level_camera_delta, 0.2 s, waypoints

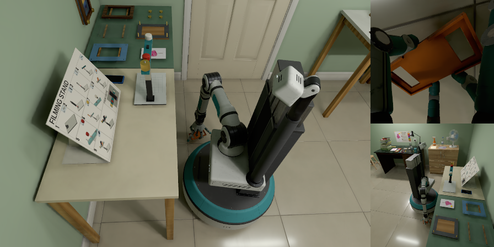R 172 1579 1149, 0 100 0, -42 0 91, 64, tips 0 -41 146, 101 -33 140, 20 34 146, -20 34 146, -101 -33 139. Base. Camera 1647, 4 78 62, 100 -5 0

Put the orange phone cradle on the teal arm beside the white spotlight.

R500478500500500500485t500530487i500500500m494476491r507475490l500500500 B500500500
